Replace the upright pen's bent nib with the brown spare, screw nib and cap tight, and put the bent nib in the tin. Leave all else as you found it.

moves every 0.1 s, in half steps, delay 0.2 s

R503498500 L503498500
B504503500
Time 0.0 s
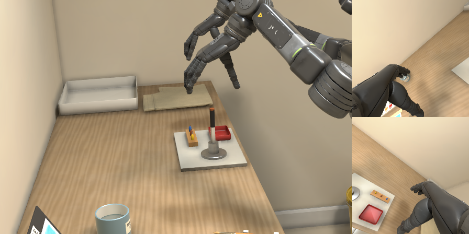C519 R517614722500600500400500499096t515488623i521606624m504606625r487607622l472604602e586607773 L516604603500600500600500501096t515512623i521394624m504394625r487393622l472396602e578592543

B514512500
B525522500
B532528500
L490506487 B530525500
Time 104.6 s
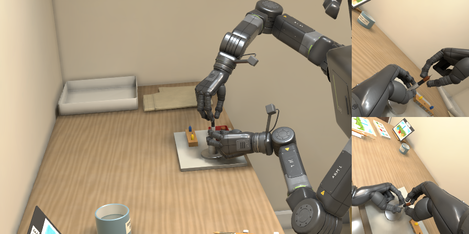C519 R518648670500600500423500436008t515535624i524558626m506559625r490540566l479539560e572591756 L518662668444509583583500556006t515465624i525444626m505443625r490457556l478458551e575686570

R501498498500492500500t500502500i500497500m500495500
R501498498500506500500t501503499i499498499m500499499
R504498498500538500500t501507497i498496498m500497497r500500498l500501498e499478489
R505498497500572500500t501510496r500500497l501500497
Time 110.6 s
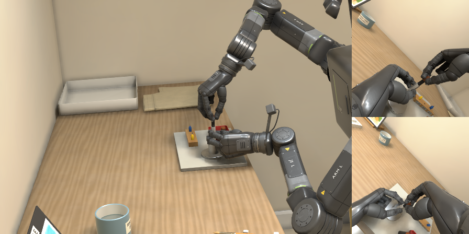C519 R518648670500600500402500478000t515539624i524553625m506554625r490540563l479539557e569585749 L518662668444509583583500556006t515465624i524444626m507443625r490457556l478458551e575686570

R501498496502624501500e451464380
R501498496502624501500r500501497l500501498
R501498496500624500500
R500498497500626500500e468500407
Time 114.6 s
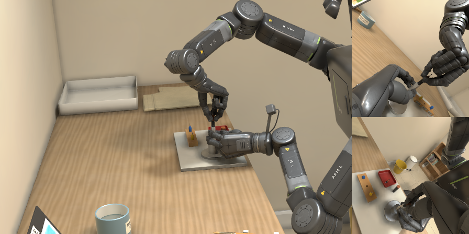C519 R517648669500600500588500548000t513539624i524552625m506555626r490540559l479540554e548583706 L518662668444509583583500556006t516464624i524444626m507443625r490457556l478458551e575686570

Rm500495497r499502499
hold
hold
hold
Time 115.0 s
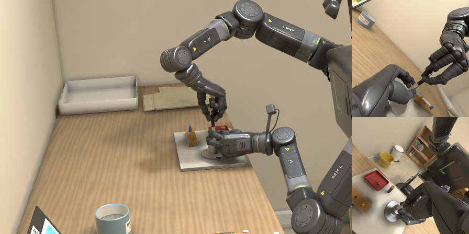C519 R517648669500600500596500526000t513539624i523551625m506556626r490541558l479541553e548583708 L518662668444509583583500556006t516464624i524444626m506443625r490457556l478458551e575686570

Rt501503499m500497499
Rt500501500m500499500
Rt500499500i500501500m500501500
Rt500498500i500502500m500502500
Rt500497500i500503500m500502500
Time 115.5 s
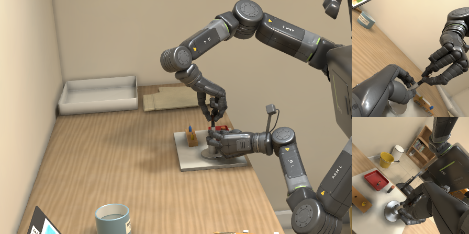C519 R517648669500600500596500527000t513539624i523551625m507556626r490542558l479541552e548583708 L518662668444509583583500556006t516464624i524444626m506443625r490457556l478458551e575686570

Rt500497500i500504500m500503500
Rt501494500i500510500m500506499r500499502l500499502
Rt501496500i500511500m500504499r500498503l500500503
Rt501497500r500499503l500499503
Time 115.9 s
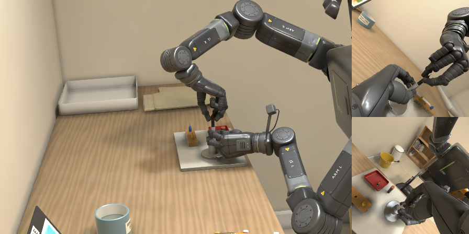C519 R517648669500600500596500527006t513536624i523554625m507559626r490542558l479541552e548583708 L518662668444509583583500556006t516465624i524444626m506443625r490457556l478458551e575686570

Rt501499500i500502501l500500503
Rt501495500i501504501m500504500r500500502
R503496500t501494500r500500502l500500502
R503492500r500500502l500500502
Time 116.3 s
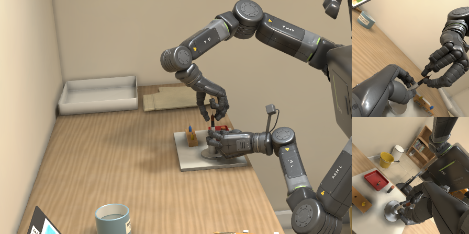C519 R517648669500600500596500527017t514532624i523564625m507563625r490541561l478540556e548583708 L518662668444509583583500556006t516465624i524444626m506443625r490457556l478458551e575686570

R503486500i500501500r500500502
R503482500r500500502
R503482500r500500502l501499501
R501482498
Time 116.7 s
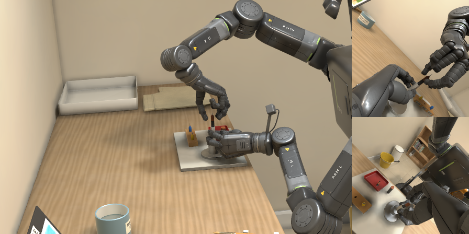C519 R517647669500600500596500527026t515526624i524567626m507567625r490541563l478540558e548583708 L518662668444509583583500556006t516465624i524444626m506443625r490457556l478458551e575686570

R501482498r500500501
R503478500500496500500r500499501
R505468504500488500500
R508464512500470500500
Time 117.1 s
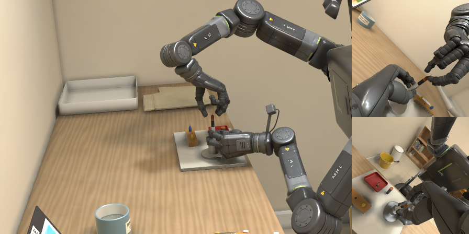C519 R517644669500600500596500527026t515526624i524567626m507567625r490541565l479539559e549581708 L518662668444509583583500556006t516465624i524444626m506443625r490457556l478458551e575686570

R514470524500446500500
R519480534500428500500
R521490538500418500500e525468520
R522494539500416500500e533458522
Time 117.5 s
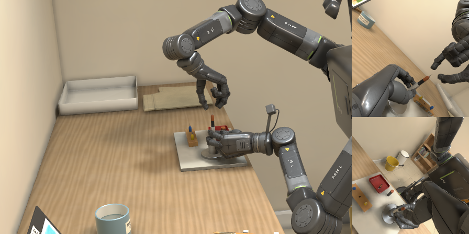C519 R518639671500600500590500544026t515526624i524567626m507567625r490540566l479539559e551579709 L518662668444509583583500556006t516465624i524444626m506443625r490457556l478458551e575686570

R524498540502416501500e536460529
R524498540502418501500e533474545
R523500542500416500500e527492561
R520506539500418500500e524504566
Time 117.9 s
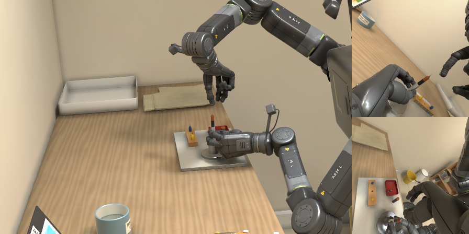C519 R522638679500600500555500583026t515526624i524567626m507567625r490540566l479539559e556572714 L518662668444509583583500556006t516465624i524444626m506443625r490457556l478458551e575686570

R519516534500418500500e524510566
R515528525500418500500e523512560
R511536514500418500500
R506540505500418500500
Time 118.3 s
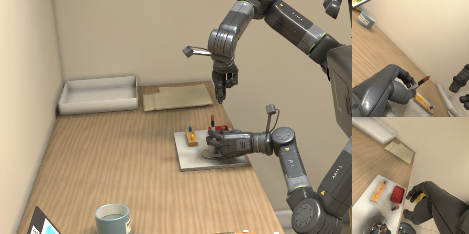C519 R526639686500600500504500600026t515526624i524567626m507567625r490540566l479539559e561571726 L518662668444509583583500556006t516465624i524444626m506443625r490457556l478458551e575686570

R503542500502418501500
R501544498502418501500
R501544498500418500500e523532557
R503542500500422500500 Lt503480493i497515494
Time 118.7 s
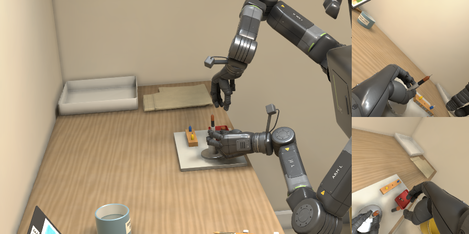C519 R527647688500600500451500587026t515526624i524567626m507567625r490540566l479539559e565575737 L518662668444509583583500556006t516465624i524444626m506443625r490457556l478458551e575686570

R503538500500428500500
R504530498502440501500
R501520498500458500500
R501510498500476500500
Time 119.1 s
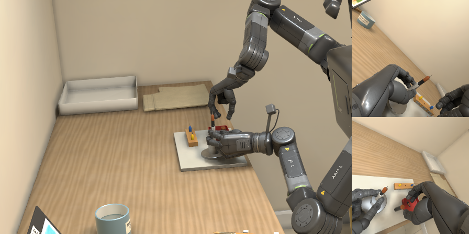C519 R527655688500600500415500552026t515526624i524567626m507567625r490540566l479539559e569582747 L518662668444509583583500556006t515465624i525444626m506443625r490457556l478458551e575686570

R501504498
hold
hold
hold
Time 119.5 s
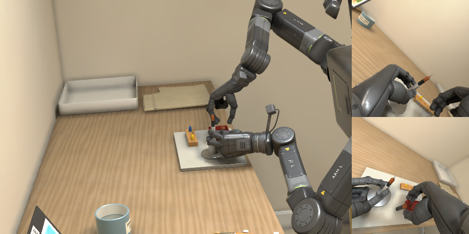C519 R527659688500600500406500534026t515526624i524567626m507567625r490540566l479539559e572586752 L518662668444509583583500556006t515465624i525444626m506443625r490457556l478458551e575686570

R501500498
R501506498
R501516498
R503524497
R504528498
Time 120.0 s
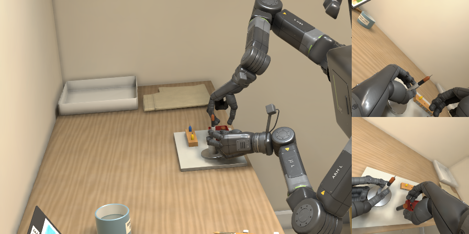C519 R527660688500600500406500534026t515526624i524567626m507567625r490540566l479539559e571586752 L518662668444509583583500556006t515465624i525444626m506443625r490457556l478458551e575686570

R504528498e490508497
R501524498e489508494
R501522498e489508494
R501516498
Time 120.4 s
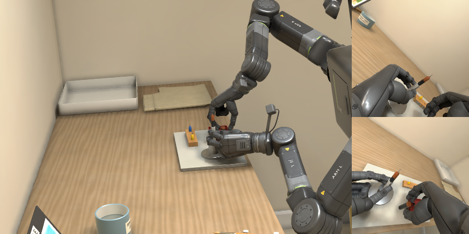C519 R527665688500600500406500534026t515526624i524567626m507567625r490540566l479539559e569589752 L518662668444509583583500556006t515465624i525444626m506443625r490457556l478458551e575686570

R501510498
hold
hold
hold
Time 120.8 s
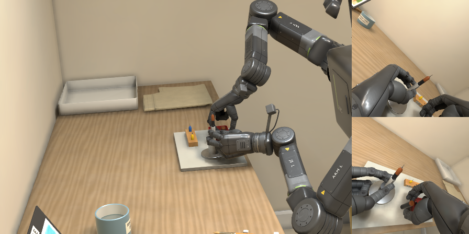C519 R527668688500600500406500534026t515526624i524567626m507567625r490540566l479539559e568590751 L518662668444509583583500556006t515465624i525444626m506443625r490457556l478458551e575686570

Rt500504500i500494500m499495500
hold
Rt500504500i500494500m500495500
Rt500504501i500493500m500495500
Rt500503500i500494500m500495500
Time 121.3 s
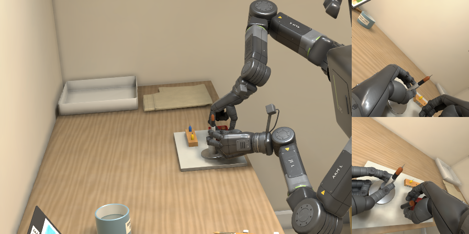C519 R527668688500600500406500534018t515529624i524562626m506563625r490540566l479539559e568590751 L518662668444509583583500556006t515465624i525444626m506443625r490457556l478458551e575686570

Rt500504500i500493500m500495500
Rt500506500i500493500m500495500
Rt499500500i500494499m500495500
Rt500503499i499497499m500498499
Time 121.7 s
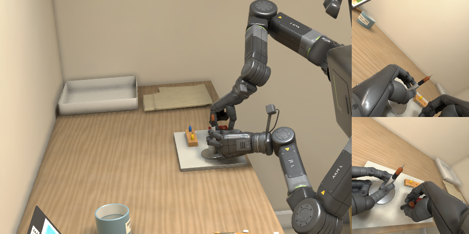C519 R527668688500600500406500534009t515532625i524556626m506557626r490540566l479539559e568590751 L518662668444509583583500556006t515465624i525444626m506443625r490457556l478458551e575686570

Rt501508497i498497498m500497498r500501498l500500499
Rt502515495i498497498m500497497r500500497l501500497
Rt501513496m500496497
Ri499494497m499494497r500500497
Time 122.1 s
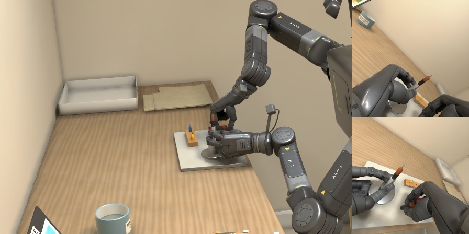C519 R527668688500600500406500534007t515533624i524553626m506556626r490540565l479539559e568590751 L518662668444509583583500556006t515465624i525444626m506443625r490457556l478458551e575686570

Rm499493497r500500497l501500498
Ri499493498l500500498
Rr500500497l500500498
Rl500500498
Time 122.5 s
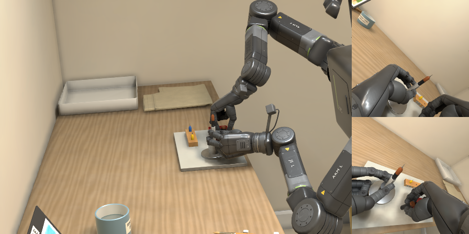C519 R527668688500600500406500534005t515534624i524553625m506556625r490540561l479539556e568590751 L518662668444509583583500556006t515465624i525444626m506443625r490457556l478458551e575686570

hold
Rr500501498l500501498
R501494498 Lt503479492i496515493
R501484498
R501466498500498500500m500494498r500501498l500501499
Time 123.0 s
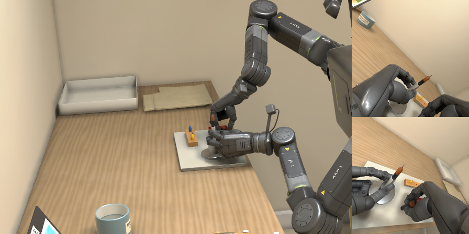C519 R527668688500600500406500534005t515534624i524553626m506556625r490540558l479540553e568590751 L518662668444509583583500556006t515465624i525444626m506443625r490457556l478458551e575686570

R503438500500492500500
R503410500500480500500
R504392498500458500500r499502499l500501499
R503386497500436500500e582492551
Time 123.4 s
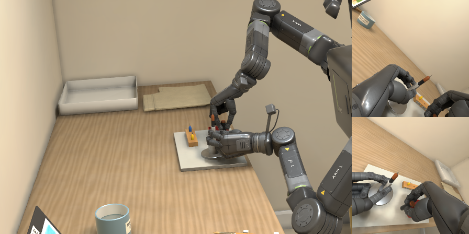C519 R527661688500600500405500531005t515534624i524553626m506556626r490541556l478541551e570588752 L518662668444509583583500556006t515465624i525444626m506443625r490457556l478458551e575686570

R499388494500422500500e576506549
R494394485499418502500e558508537
R482416459500416500500
R471442435502418501500
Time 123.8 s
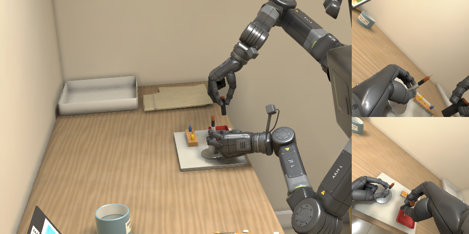C519 R527640688501600500400500491005t515534624i524553626m506556626r490543556l478542551e584586761 L518662668444509583583500556006t515465624i525444626m506443625r490457556l478458551e575686570

R464474421502426501500
R466494425500436500500
R474504443500452500500
R485504462499468502500e470504480
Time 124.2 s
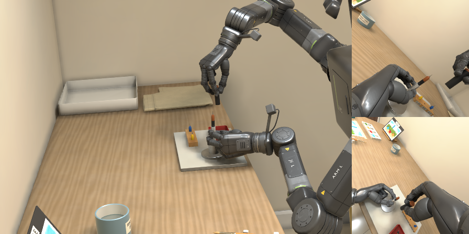C519 R521631676500600500417500444005t515534624i524553626m506556626r490543556l478542551e582585759 L518662668444509583583500556006t515465624i525444626m506443625r490457556l478458551e575686570

R495500481499484502500e488498490
R499498492
hold
hold
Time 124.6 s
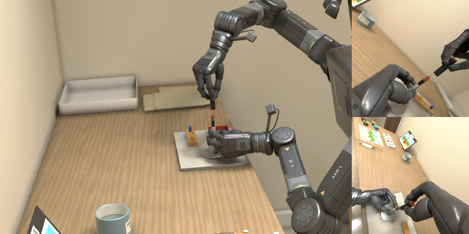C519 R518631670500600500430500429005t515534624i524553626m506556626r490543556l478542551e575586755 L518662668444509583583500556006t515465624i525444626m506443625r490457556l478458551e575686570

hold
R501502498
R500506497
R498516496
R499524494
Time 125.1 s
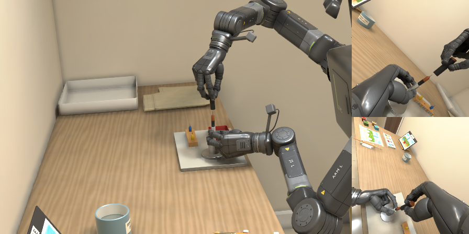C519 R518632670500600500430500429005t515534624i524553626m506556626r490543556l478542551e575586755 L518662668444509583583500556006t515465624i525444626m506443625r490457556l478458551e575686570

R501530496
R503530497
R504530498
R504530498
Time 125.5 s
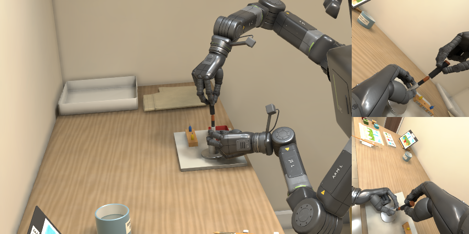C519 R517636669500600500430500429005t515534624i524553626m506556626r490543556l478542551e574587755 L518662668444509583583500556006t515465624i525444626m506443625r490457556l478458551e575686570

R506528499
R506524499m500493497
R504516498
R503510500
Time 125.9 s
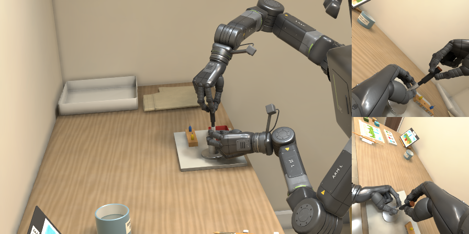C519 R518642669500600500430500429005t515534624i524553626m506556626r490543556l478542551e573590755 L518662668444509583583500556006t515465624i525444626m506443625r490457556l478458551e575686570

R501504498
R501500498502506501500
R501500498502534501500e500476487
R501500498501564498500
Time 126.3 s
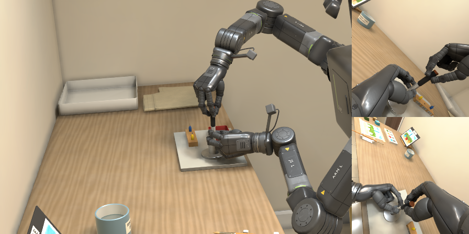C519 R518645670500600499430500429005t515534624i524553626m506556625r490543556l478542551e573591756 L518662668444509583583500556006t515465624i525444626m506443625r490457556l478458551e575686570

R503500497501588498500e480462461
R501500496500604500500
R500500497500614500500
R500498497500622500500
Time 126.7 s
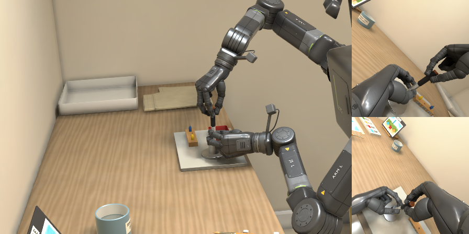C519 R518645670501600500410501456005t515534624i524553626m506556625r490543556l478542551e572585752 L518662668444509583583500556006t515465624i524444626m506443625r490457556l478458551e575686570

R500500497502624501500
R500500497502628501500e452456378
R501500498503626500500e464458377
R503498500501626498500
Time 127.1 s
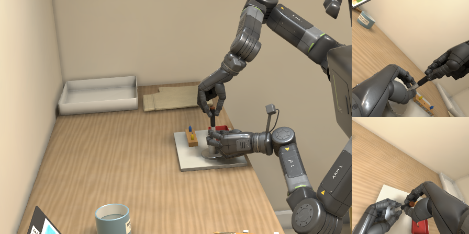C519 R517645669500600499405500531005t515534624i524552626m506556625r490543556l478542551e563577736 L518662668444509583583500556006t515465624i525444626m506443625r490457556l478458551e575686570

R503498500501626498500e469492399
R503500500501626498500
R502500501501628498500
R503500500500626500500e474524450
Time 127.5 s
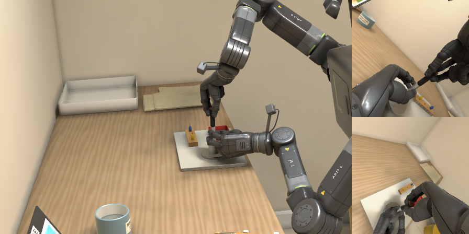C519 R517645670499600500457500590005t515534624i524552626m506556625r490543556l478542551e557572716 L518662668444509583583500556006t516465624i525444626m506443625r490457556l478458551e575686570

R503500500500626500500
R503500500498624499500
R503500500498624499500
R503500503499624502500
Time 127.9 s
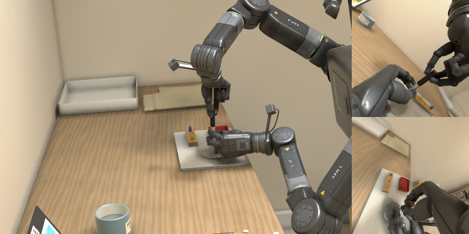C519 R517645670499600500537500593005t515534624i524552626m506556625r490543556l478542551e552576705 L518662668444509583583500556006t516465624i525444626m506444625r490457556l478458551e575686570

R503500503500612500500t500508498i499497499m500496498
R502498501500568500500t500502500i500499500m500499500
R501500498497524500500t500499500i500501500m500501500
R501500498499496502500t500499500i500501500m500501500
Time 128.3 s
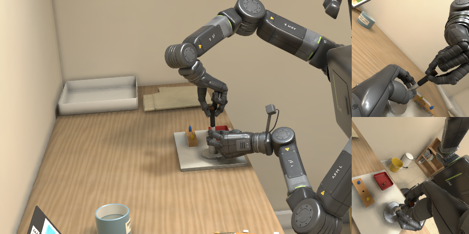C519 R518645670500600501592500539005t515534624i524552626m506556625r490543556l478542551e549580707 L518662668444509583583500556006t516465624i525444626m506443625r490457556l478458551e575686570

R501500498499478502500t500498500i500502500m500502500
R501498498500442500500t500497500i500503500m500502500
R503498497500408500500t500494500i500509500m500507500r500499502l500499501
R504498498500386500500t500497500i499511499m500507499r501497503l501497503e508480481
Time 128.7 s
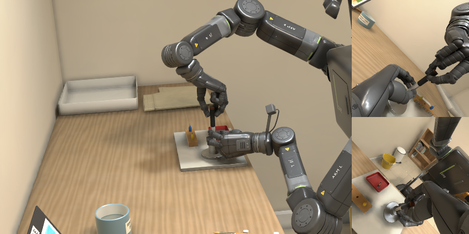C519 R517645670500600500594500533009t515532624i525554626m506558626r490543556l478542551e549581708 L518662668444509583583500556006t516465624i525444626m506443625r490457556l478458551e575686570

R504496498500380500500t500499500i499508500r500499505l500499504
R504496498502380501500t500502500i499503500m500501500r500499504l501498504
R503496497500380500500r500501505l501499506e519474521
R503498497500380500500t500501500r500499505e532458524
